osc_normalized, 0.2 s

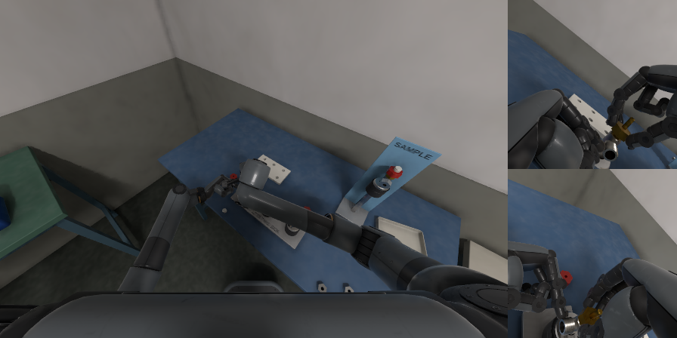R 507 31 124, -1 2 -100, 99 16 0, 18, tips 16 29 123, 25 64 125, 6 64 124, -14 42 56. L 501 68 85, -13 -96 -26, -99 13 0, 0, tips 23 -44 81, 23 -47 124, 6 -44 75, -13 -40 67. Base. Head 0 52. Camera 125 0 696, 62 0 -79, 0 -100 0

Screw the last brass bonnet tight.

[0.001, 0.006, 0.001, -0.001, -0.003, -0.413, 0.93, 0.001, 0.011, -0.005, 0.000, -0.009, -0.001, 0.000, 0.000, 0.000, 0.000, 0.000, 0.000, 0.000, 0.000, 0.000, 0.000, 0.000, 0.000, 1.00, 0.000, 0.000, 0.000, -0.001, -0.010, 0.003, 0.000, 0.000, 0.000, 0.000, 0.000, 0.000, 0.000, 0.000, 0.000, 0.000, 0.000]
